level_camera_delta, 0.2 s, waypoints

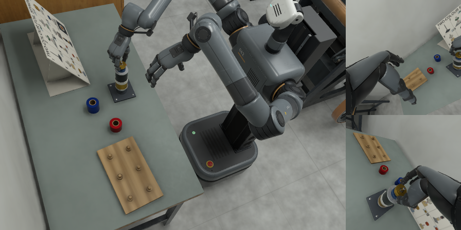R -79 1068 856, 1 100 -1, -55 0 -83, 17, tips 16 24 123, 26 70 125, 6 45 63, -14 42 56. L 91 823 641, 0 100 0, 91 0 41, 96, tips 17 13 122, 29 -106 123, 6 -107 125, -18 -107 121. Base. Camera 2058, 12 86 50, 99 -14 0

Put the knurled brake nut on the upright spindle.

R504500500499538499485t505516496i498482495m500500500r500500500 L501499501500500500500 B500500500
